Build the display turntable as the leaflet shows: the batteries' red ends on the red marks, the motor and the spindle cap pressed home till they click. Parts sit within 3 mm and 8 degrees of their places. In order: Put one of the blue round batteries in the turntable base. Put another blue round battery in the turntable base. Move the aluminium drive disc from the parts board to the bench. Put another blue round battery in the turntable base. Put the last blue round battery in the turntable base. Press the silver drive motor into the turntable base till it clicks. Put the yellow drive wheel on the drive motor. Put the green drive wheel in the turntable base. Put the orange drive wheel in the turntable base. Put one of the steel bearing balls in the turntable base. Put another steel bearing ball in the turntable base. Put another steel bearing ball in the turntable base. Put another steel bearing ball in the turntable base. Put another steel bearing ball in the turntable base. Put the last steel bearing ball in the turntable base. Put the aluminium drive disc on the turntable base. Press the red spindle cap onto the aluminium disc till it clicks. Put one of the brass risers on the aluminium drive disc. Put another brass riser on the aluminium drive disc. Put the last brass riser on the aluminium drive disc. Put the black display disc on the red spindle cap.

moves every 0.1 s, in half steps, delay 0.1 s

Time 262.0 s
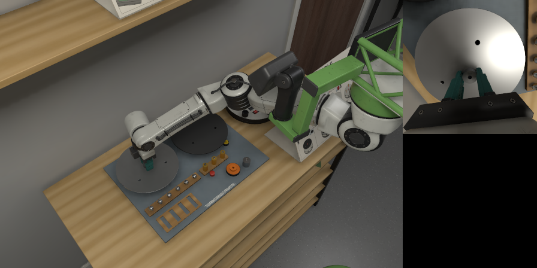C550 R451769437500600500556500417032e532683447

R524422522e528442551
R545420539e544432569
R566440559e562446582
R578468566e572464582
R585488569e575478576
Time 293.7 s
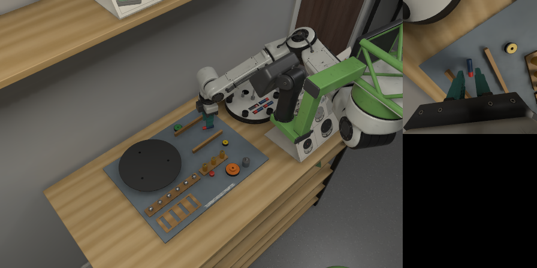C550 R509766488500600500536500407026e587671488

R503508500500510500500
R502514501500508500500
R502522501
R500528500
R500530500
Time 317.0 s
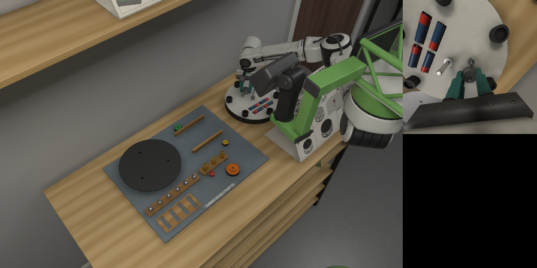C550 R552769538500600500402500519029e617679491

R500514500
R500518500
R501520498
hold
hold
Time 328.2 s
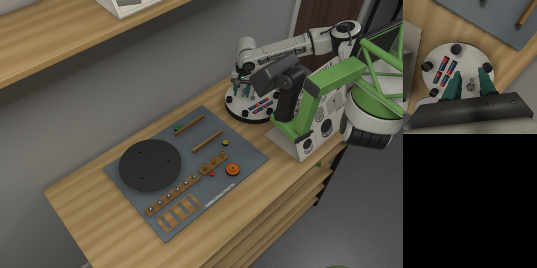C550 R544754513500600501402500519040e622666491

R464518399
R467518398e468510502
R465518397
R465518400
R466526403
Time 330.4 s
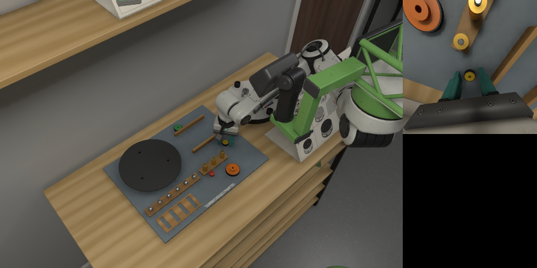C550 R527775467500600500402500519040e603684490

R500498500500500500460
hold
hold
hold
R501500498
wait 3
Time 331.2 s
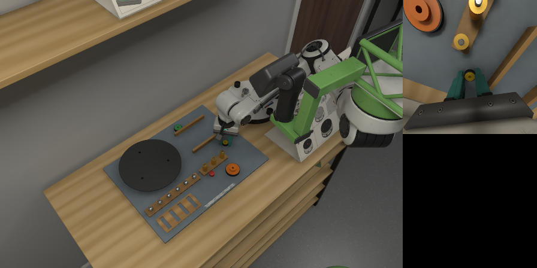C550 R527775467500600500402500519026e603684490

hold
hold
R502476510e506474505
R508454525
R519450556
R528460582
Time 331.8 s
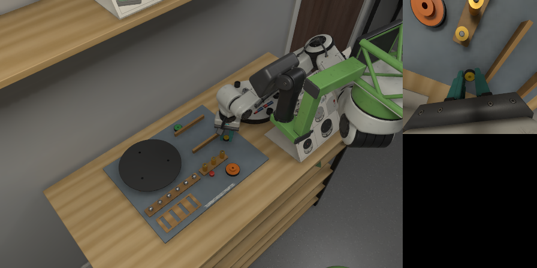C550 R528769470500600500402500519025e604679490

R534468597e546464504
R536478601e540468502
R536482601e536478501
R536482601e534486499
R536482601e527486499
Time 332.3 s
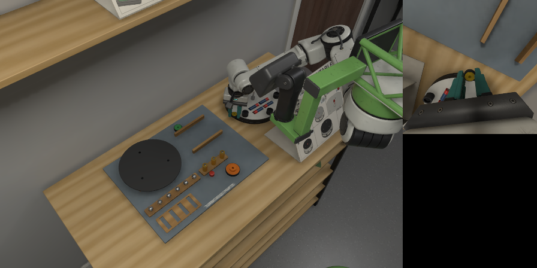C550 R537762497500600500402500519025e616671491

R536480604e523486498
R536482601e513490500
R536484601
R535490600
R534498595
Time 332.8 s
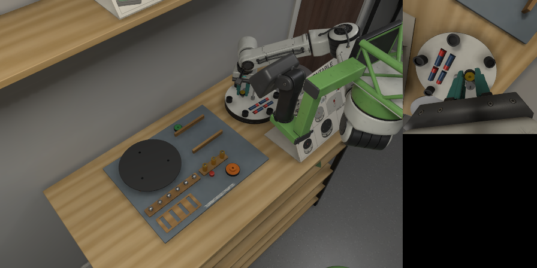C550 R548757525500600500402500519025e621669491

R524514569
R513524539
R506520515e493508499
R502506504
hold
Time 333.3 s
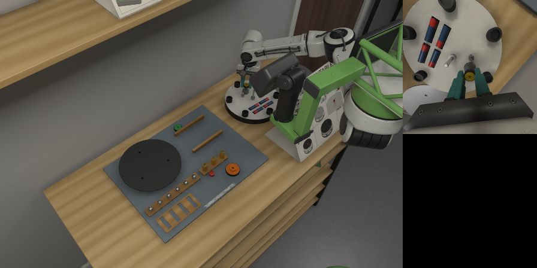C550 R552761538500600500402500519025e619673491

hold
hold
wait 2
R500504500
R500510500
R500512500
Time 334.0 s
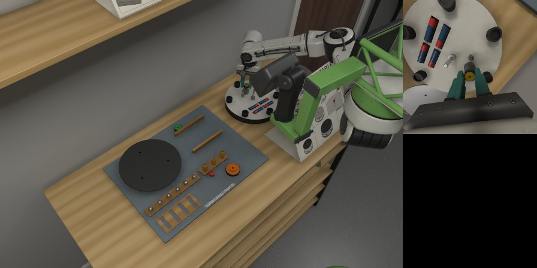C550 R552762538500600500402500519025e619673491

R500508497
R500508497
R500512500
R500514500
R500514500
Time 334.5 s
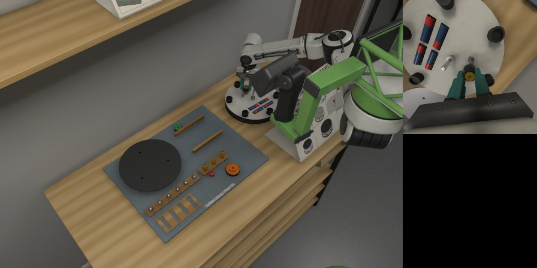C550 R552765537500600500402500519025e618675491

hold
hold
R501500498
hold
R500500500500500500511
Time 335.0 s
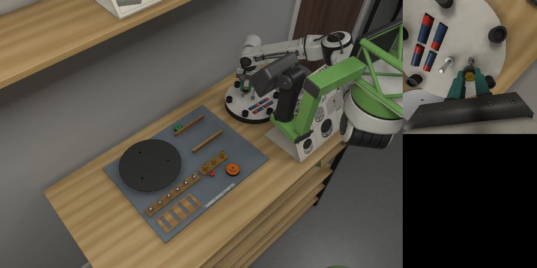C550 R552767537500600500402500519025e618677491

hold
hold
hold
hold
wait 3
R500478497500496500500
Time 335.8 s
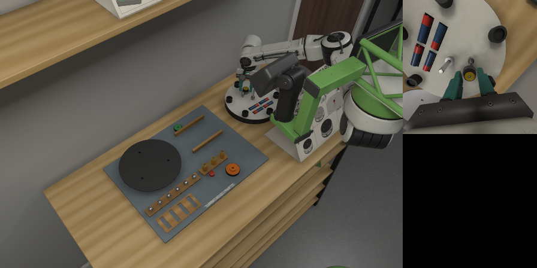C550 R552767537500600500402500519036e618677491

R492460494500490500500
R466460478500482500500e489468501
R439472458500474500512
R423486445500472500500
R416500442500472500500
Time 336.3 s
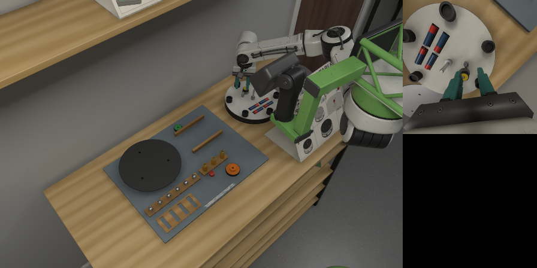C550 R545759533500600500400500507036e615672491

R413508439500472500500e437504498
R413508439500474500500e431502496
R415506439500474500500e434506493
R415506439500472500500e431514490
R414508441500472500500e430510485
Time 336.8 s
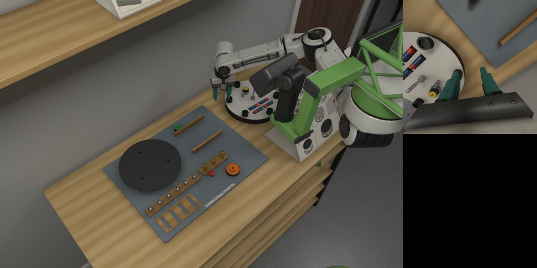C550 R522761517500600500402500481048e599673490

R414508441500472500500e425508481
R414508441500472500500
R414508438500474500500
R413506439499474502500e426512468
R414508441499474502500e422514463
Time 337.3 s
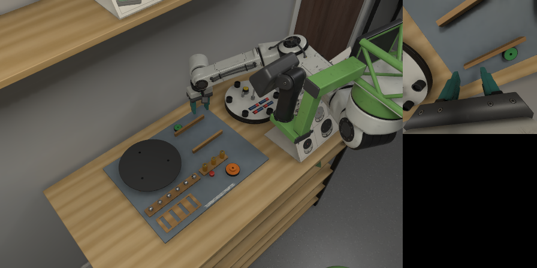C550 R498763501500600500410500456048e578677485

R417514443500474500500e423516455
R425520447502474501500e428520455
R449524464502480501500
R477522484500486500500
R493510497500492500500
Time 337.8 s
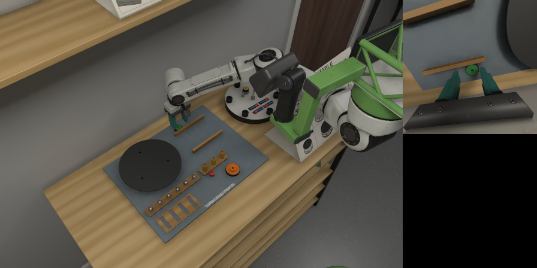C550 R478768487500600500423500437048e559682474

hold
hold
hold
hold
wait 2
R502512501
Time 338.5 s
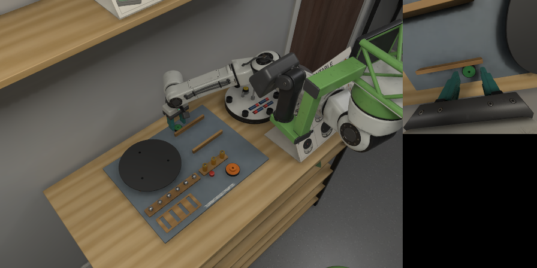C550 R477769487500600500425500434048e558683473

R503524503
R503528503
R502524501
R501516498
hold
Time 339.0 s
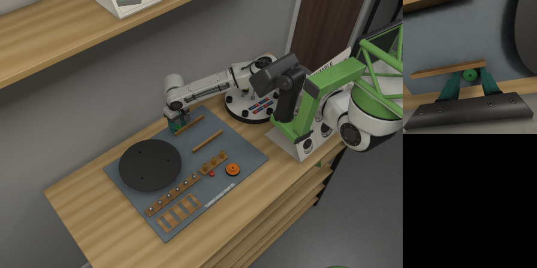C550 R477774487500600500425500434048e557686472

R500498500
R502498501500500500460
R500498500500500500460
R500498500500500500460
R500498500500500500460
R500500500500500500465
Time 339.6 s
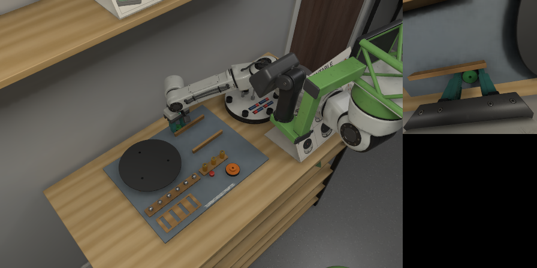C550 R477775487500600500425500434036e557687472

hold
hold
hold
R503476500500502500500
R507454503500506500500e515466517
R532446521500516500500e538456533
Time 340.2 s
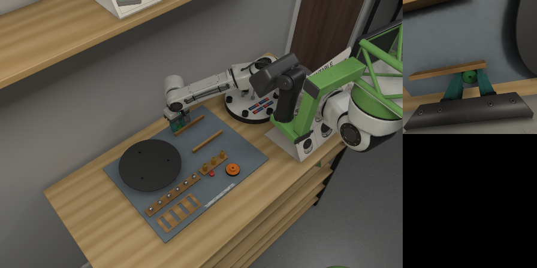C550 R478773487500600500425500434034e558686472

R559454538500526500500e563460546
R584468552500528500500e586472552
R591480556500526500500e586480546
R593488557498526499500e588486538
R593490557498526499500e586484531
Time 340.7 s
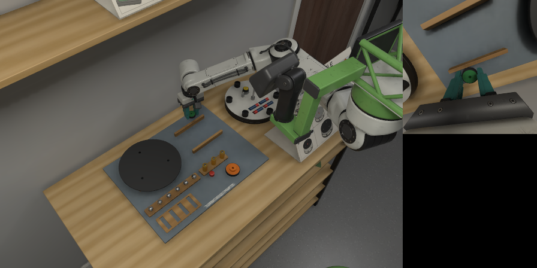C550 R494763497500600501413500451034e575677484

R594490558500526500500e584482527
R594488558500526500500e585486522
R594488558500526500500e581488517
R594490558498526499500e575486512
R593486560500526500500e573484508
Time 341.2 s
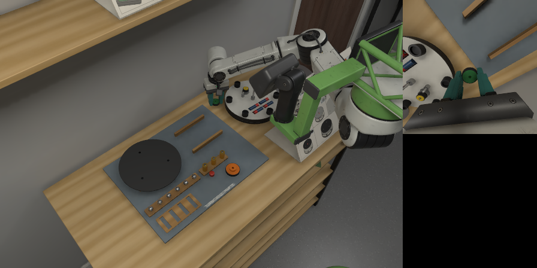C550 R520760513500600500403500474034e598673490

R594492556500526500500e570492505
R591494556500526500500e566494502
R585504554500524500500e554500500
R559512538500520500500
R529516518500516500500
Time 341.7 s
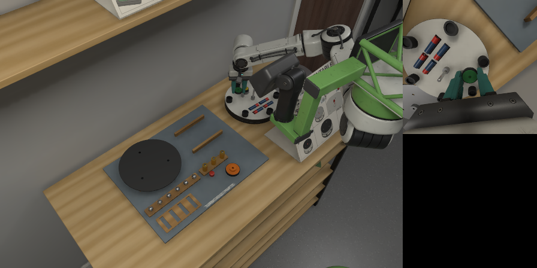C550 R545759528500600500400500498034e617671491

R509512505501510498500
hold
R500498500500500500500
R500500500
hold
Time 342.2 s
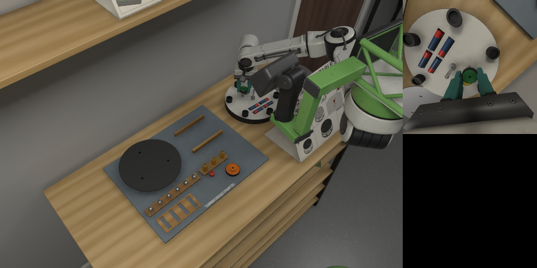C550 R549761530500600500400500506034e619672491

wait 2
R500506500
R500510500
R501510498
R501508498
R500510500
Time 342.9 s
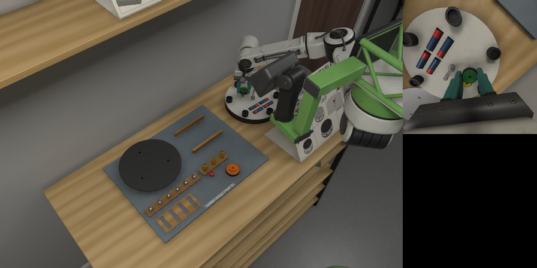C550 R549763530500600500400500506034e619673491

R500512500
R500512500
R500512500
R500510500
hold
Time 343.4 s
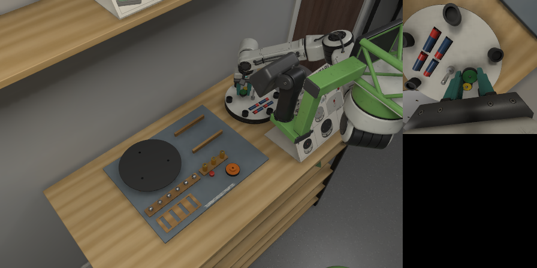C550 R549766530500600500400500506034e618676491

hold
R500498500500500500510
R500498500500500500508
hold
hold
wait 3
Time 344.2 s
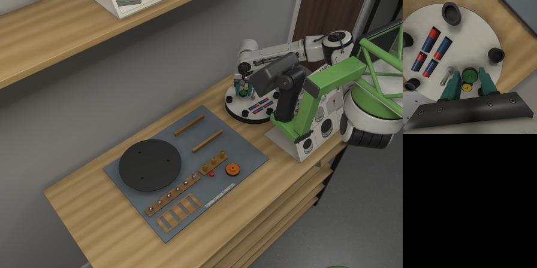C550 R549767531500600500400500506042e618676491

hold
Re493484502
R500500497e482458503
Re473446504
hold
hold
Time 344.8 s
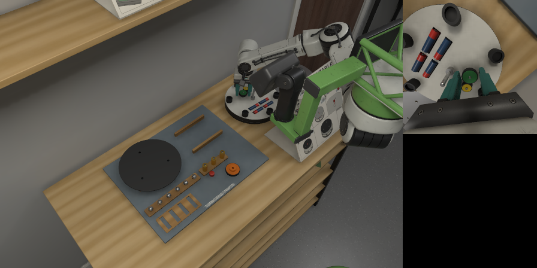C550 R548767530500600500400500506042e615669491

R502498501
hold
hold
R499476494
R497454482
R493454448
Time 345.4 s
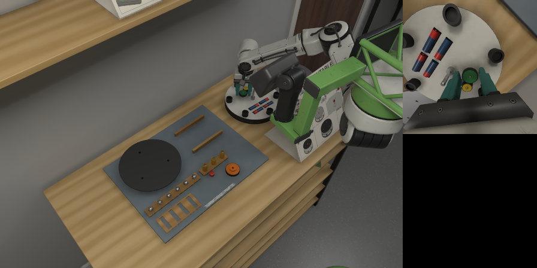C550 R548765530500600500400500506042e615667491

R487472415500500500496e515460497
R484488396e508464496
R485498392e504480498
R485504392e498488499
R483504391e490492500
